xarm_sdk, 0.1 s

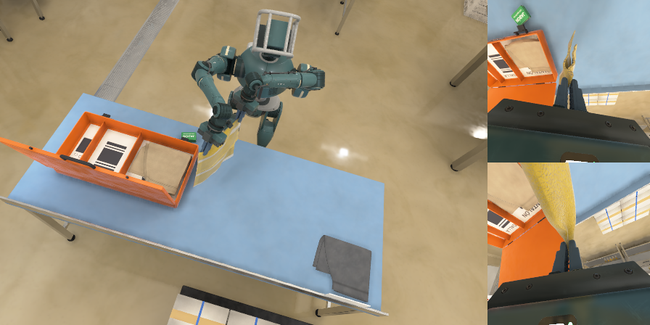R 651 -196 484, 42 -22 -88, 47 88 0, 4. L 443 -83 487, 23 -14 -96, 48 88 -1, 6. Base. Camera 1299 -73 1599, -50 4 -87, -16 98 14
right.set_servo_cartesian([651.5, -195.7, 484.2, -179.8, 28.4, 152.2])
right.set_gripper_position(31)
left.set_servo_cartesian([442.7, -82.6, 487.4, -179.2, 15.5, 151.7])
left.set_gripper_position(44)
base.move(0.0, 0.0, 0.0)

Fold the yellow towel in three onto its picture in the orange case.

right.set_servo_cartesian([652.0, -196.0, 483.9, -179.8, 28.4, 152.4])
right.set_gripper_position(12)
left.set_servo_cartesian([443.2, -83.0, 487.3, -179.2, 15.5, 151.7])
left.set_gripper_position(57)
base.move(-8.0, -30.1, 0.9)
